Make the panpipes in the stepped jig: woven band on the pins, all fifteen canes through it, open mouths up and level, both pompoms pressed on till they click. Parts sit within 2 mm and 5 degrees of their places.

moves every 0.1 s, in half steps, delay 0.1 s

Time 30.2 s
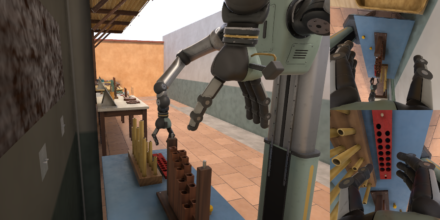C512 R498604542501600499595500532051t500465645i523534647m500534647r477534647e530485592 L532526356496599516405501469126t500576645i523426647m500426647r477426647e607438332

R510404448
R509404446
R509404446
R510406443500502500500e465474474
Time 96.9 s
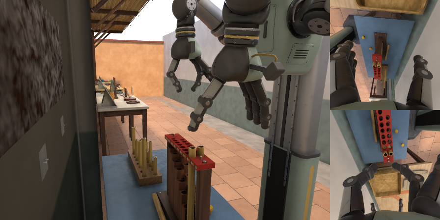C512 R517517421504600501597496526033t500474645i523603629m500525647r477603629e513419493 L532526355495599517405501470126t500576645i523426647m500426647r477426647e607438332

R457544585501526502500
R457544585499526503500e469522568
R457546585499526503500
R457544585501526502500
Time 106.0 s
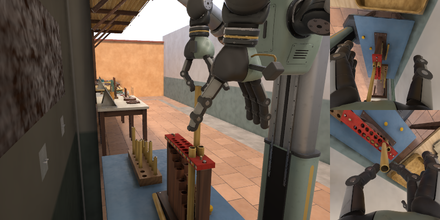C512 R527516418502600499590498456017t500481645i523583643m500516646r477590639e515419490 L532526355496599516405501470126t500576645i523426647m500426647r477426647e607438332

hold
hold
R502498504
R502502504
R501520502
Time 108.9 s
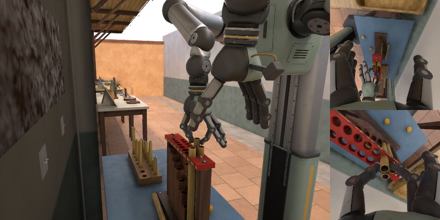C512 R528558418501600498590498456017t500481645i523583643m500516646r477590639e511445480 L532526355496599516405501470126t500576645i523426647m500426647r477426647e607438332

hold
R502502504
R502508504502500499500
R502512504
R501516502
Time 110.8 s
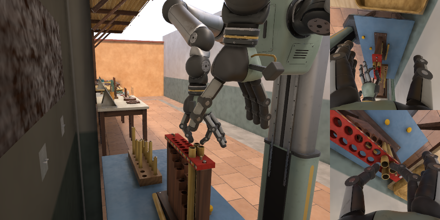C512 R527557418502600499590498456022t500479645i523583643m500518647r477590639e510444480 L532526355496599517405501470126t500576645i523426647m500426647r477426647e607438332

R480474529499522498500i500515490r500509493e487484530
R470486535498528496500i500512491m500501500r500508493
R463492540499534498500i500509493r500507494
R463494545499536498500i500506495r500507494
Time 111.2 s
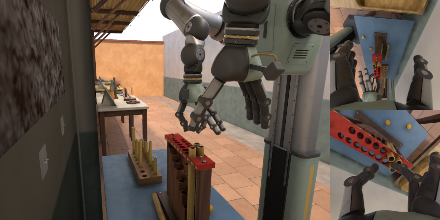C512 R523550422502600498582497443027t500477645i523596634m500521647r477596635e507439488 L532526355495599517405501470126t500576645i523426647m500426647r477426647e607438332

R464494542497536497500r500507494
R464496542497536497500r500504496
R465496544499538498500i500501499
R465494544499538498500
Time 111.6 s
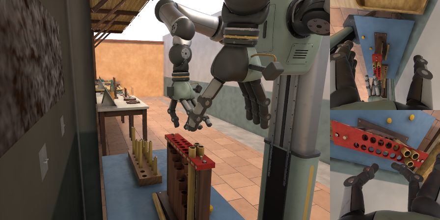C512 R514549431503600496563494423027t500477645i523602630m500521647r477602630e502441500 L532526355496599517405501470126t500576645i523426647m500426647r477426647e607438332

R464494542497536499500
R464496542497536497500e491498548
R464496542498536496500e492500545
R464494542499536498500
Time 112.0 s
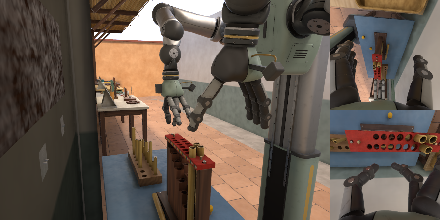C512 R506548440503600493539492408027t500477645i523602629m500521647r477602629e499441511 L532526355495599517405501470126t500576645i523426647m500426647r477426647e607438332

R464496542499536498500
R466500541498536496500
R467504539496536495500
R468512536495536493500
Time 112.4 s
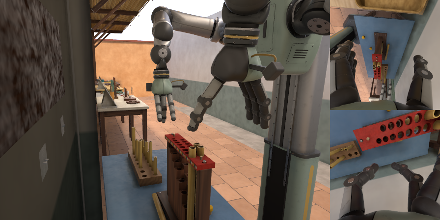C512 R498548448504600492512491401027t500477645i523602629m500522647r477602629e497443522 L532526355495599517405501470126t500576645i523426647m500426647r477426647e607438332

R471518533497534493500
R473524532496534491500
R474528529494534492500
R475532528494534492500e499528533
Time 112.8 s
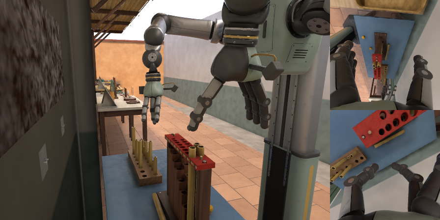C512 R491551455507599487485488402027t500477645i523602629m500522647r477602629e496448532 L532526355495599517405501470126t500576645i523426647m500426647r477426647e607438332

R476532526493536490500e501530528
R475532527495536489500e501528526
R475532528495534489500e500534530
R475532528493534490500e503534531
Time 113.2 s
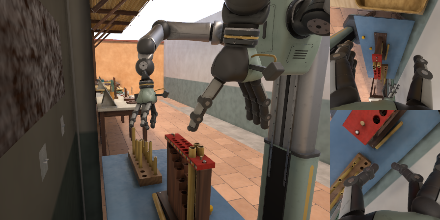C512 R485559460510598481459487410027t500477645i523602629m500522647r477602629e496455539 L532526355496599516405501469126t500576645i523426647m500426647r477426647e607438332

R478534529493534490500
R477530528494534492500
R476532526494536492500
R480536524493534490500
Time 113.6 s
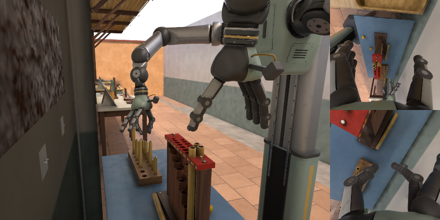C512 R480566465512596474436488424027t500477645i523602629m500522647r477602629e497462546 L532526355495599516405501470126t500576645i523426647m500426647r477426647e607438332

R487542521493532488500
R496550515490532487500
R505558507488530488500
R516566502485528487500e513554514
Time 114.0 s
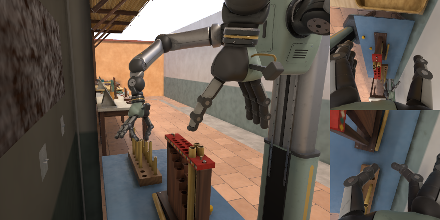C512 R476575468513593466418491443027t500477645i523602629m500522647r477602629e499470551 L532526355495599516405501470126t500576645i523426647m500426647r477426647e607438332

R524570494483526486500e516558511
R529572492483524486500e519562509
R529574492483526486500e522566506
R527576492486522489500e521562497
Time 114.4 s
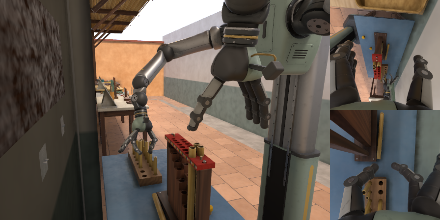C512 R481591467515587453408496462027t500477645i523602629m500522647r477602629e503483554 L532526356495599516405501469126t500576645i523426647m500426647r477426647e607438332

R525576493490516491500
R522572495493510494500
R517564495
R514550496
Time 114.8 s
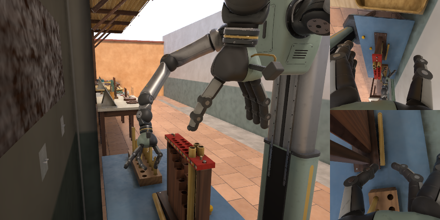C512 R486607465516582445403501474027t500477645i523602629m500522647r477602629e507496552 L532526356495599516405501470126t500576645i523426647m500426647r477426647e607438332

R510532498
R504514500
hold
hold
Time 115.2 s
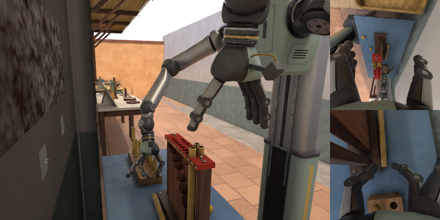C512 R488615464515582445403501474027t500477645i523602629m500522647r477602629e509501549 L532526355496599516405501470126t500576645i523426647m500426647r477426647e607438332

R502498504
R501500502
R501510502e498510495 L501508502e495508502
R503524501e498526496 L503526501e495524502
R503538501e499540498 L503538501e494538501
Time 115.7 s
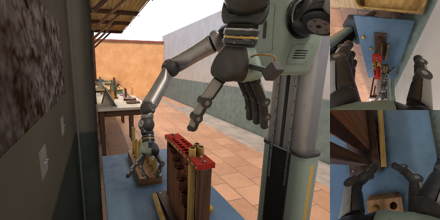C512 R488616464515582445403500474027t500477645i523602629m500522647r477602629e508502549 L532527356495599516405501470126t500576645i523426647m500426647r477426647e607439332

R501542502e498544496 L501542502e494544501
R501538502e499540498 L502538504e494540501
R501524502498500501500e499528498 L503524503e496526502
L503508503
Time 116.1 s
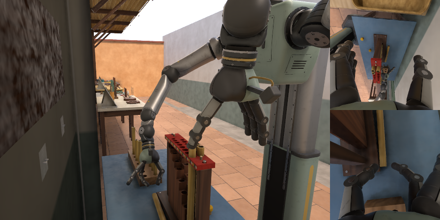C512 R488625464515582445403501474027t500477645i523602629m500522647r477602629e508511549 L532536355496599517405501470126t500576645i523426647m500426647r477426647e607448332

hold
hold
hold
hold
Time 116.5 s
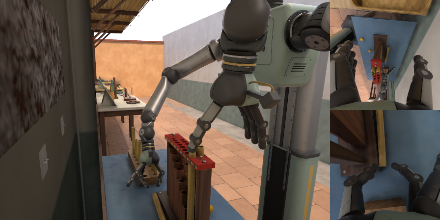C512 R488626464515582444403500474027t500477645i523602629m500522647r477602629e508512549 L532537356495599516405501470126t500576645i523426647m500426647r477426647e607449332

R505506496
R511514491499500498500
R513522490499502498500
R511526491
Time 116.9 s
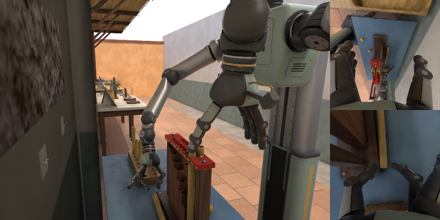C512 R489629463516581444403501474027t500477645i523602629m500522647r477602629e509513548 L532537356496599516405501470126t500576645i523426647m500426647r477426647e607449332

R507524495
R502518499
hold
R503502503
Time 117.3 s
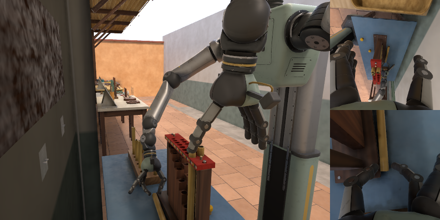C512 R490634462515581444403501475027t500477645i523602629m500522647r477602629e510517545 L532537355496599516405501470126t500576645i523426647m500426647r477426647e607449332

hold
hold
R501502502t500502500m500498500
R501504502t500505500m500495500
Rm500495500
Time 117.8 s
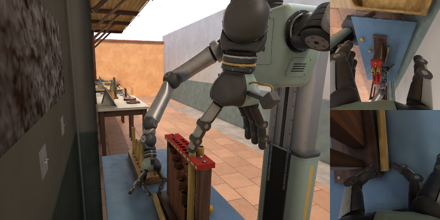C512 R490634462515581444403501475027t500477645i523602629m500521647r477602629e510518544 L532537356495599516405501470126t500576645i523426647m500426647r477426647e607449332

Rt500505500m500495500
Rt500505500m500496500
Rt500502499m500497499
Rt500506498i500496503m500493497r500497503
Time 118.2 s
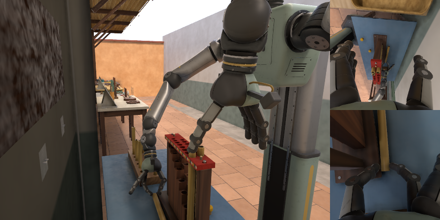C512 R490634462516581444403501475018t500480645i523602629m500516647r477602629e510518544 L532537356495599516405501470126t500576645i523426647m500426647r477426647e607449332

Ri500494505m500494498r500495504
R498502501i500494505r500494505
R495500502500498500500i500495504r500494505
R489498500500494500500i500494504r500494505
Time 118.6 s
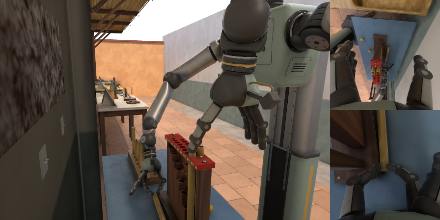C512 R490634462516581444403502475008t500484644i523597634m500509645r477598633e510518543 L532537355496599516405501470126t500576645i523426647m500426647r477426647e607449332

R483498497501492502500t500502500i500494504m500499500r500493505
R482498493499490503500t500502500i500494504m500499500r500494504
R482498495498488501500m500499500
R485502496500490500500t500499502i500509493m500505502r500512491
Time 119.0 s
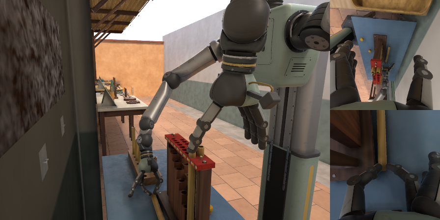C512 R487634461519581444405501470006t500485643i523591638m500509645r477591638e509517540 L532537355496599516405501470126t500576645i523426647m500426647r477426647e607449332

R486504498500494500500m500506502
Rt500498502
Ri500505497
R501504502501500502500
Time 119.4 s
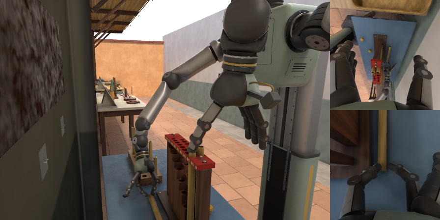C512 R484634460522581445406501465013t500483645i523599631m500513646r477602630e509518534 L532537355495599516405501470126t500576645i523426647m500426647r477426647e607449332

Ri500502498
Rt500501500
R501504502i500501499
R496502502t500502500
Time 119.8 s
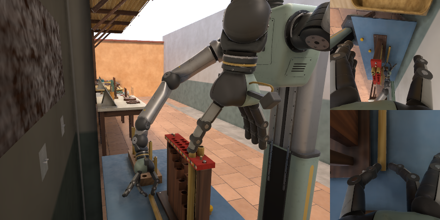C512 R484634460522581445407501464013t500483645i523600632m500514646r477603629e509517534 L532537356495599516405501470126t500576645i523426647m500426647r477426647e607449332

R491502500i500503498
R488500497i500504497
R488500499t500502500i500502498
R491498500
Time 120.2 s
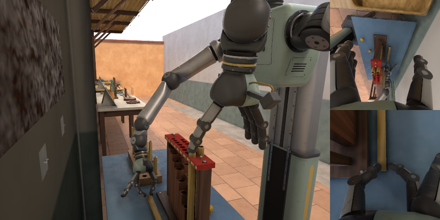C512 R482633459522581445407501464012t500484645i523602629m500514646r477603629e508518532 L532537355496599516405501469126t500576645i523426647m500426647r477426647e607449332

R498496501i500501499
R501492502
R501488502t500501499
hold
